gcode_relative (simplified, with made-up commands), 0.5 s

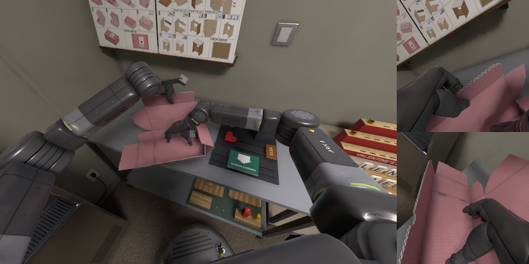R 508 -13 876, 0 1 -100, 41 91 1, 96, tips 14 -11 123, 21 103 125, 3 107 125, -12 104 122, -27 98 106. L 596 -9 1056, 22 -16 -96, -96 16 -25, 0, tips 15 -40 124, 20 -53 124, 5 -51 125, -13 -49 122, -27 -49 108. Base. Head -12 44. Camera 94 -16 1381, 67 -15 -73, -21 -98 1

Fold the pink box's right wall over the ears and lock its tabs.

T1 G91 G1 X-19.9 Y-52.4 Z58.5 A3.8 B0.9 C-14.1 S96.0
T1 M100 (ring) -0.1 2.4 0.1
T1 M100 (little) -0.3 3.2 -1.0
T2 G91 G1 X-0.9 Y0.4 Z0.7
